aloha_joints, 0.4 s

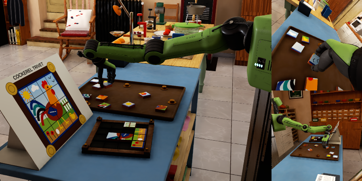R joints 49 55 32 -112 112, 332 -699 62, 1 2 -100, -96 -27 -1, 40, tips 15 17 125, 24 73 126, 7 72 126, -10 41 58. Torso joints 621. Base. Camera 1119 537 605, -58 -73 -37, -79 62 1
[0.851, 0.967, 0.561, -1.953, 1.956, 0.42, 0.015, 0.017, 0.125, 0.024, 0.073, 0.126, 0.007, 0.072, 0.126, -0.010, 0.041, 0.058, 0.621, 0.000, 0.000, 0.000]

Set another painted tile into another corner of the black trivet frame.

[0.607, 1.040, 0.740, -1.636, 1.847, 0.26, 0.016, 0.030, 0.123, 0.023, 0.066, 0.125, 0.006, 0.067, 0.124, -0.010, 0.042, 0.057, 0.621, 0.000, 0.000, 0.000]
